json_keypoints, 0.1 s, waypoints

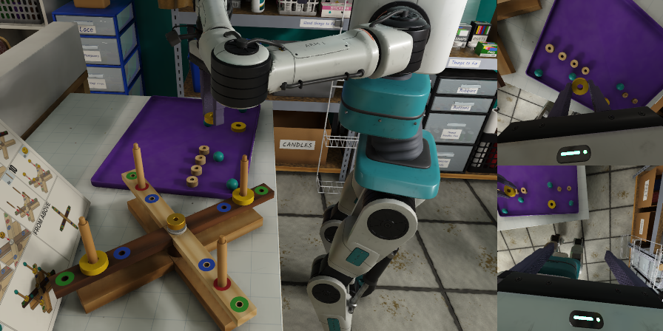R 278 -128 347, 0 0 -100, 0 -100 0, 128. L 421 199 119, 0 0 -100, 78 -63 0, 40. Base. Camera 102 991 568, 22 -79 -57, -95 -29 3
{"right": {"points": [277.8, -128.3, 467.1, 277.7, -54.0, 347.3, 277.5, -202.0, 346.8]}, "left": {"points": [420.9, 199.2, 238.8, 444.6, 179.9, 118.9, 397.4, 217.8, 118.8]}, "base": [0.0, 0.0, 0.000]}

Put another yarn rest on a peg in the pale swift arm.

{"right": {"points": [277.5, -128.3, 467.3, 277.5, -54.1, 347.5, 277.4, -202.1, 347.2]}, "left": {"points": [401.7, 296.9, 268.8, 409.6, 291.4, 148.8, 392.5, 303.4, 148.9]}, "base": [0.3, 0.0, 0.000]}
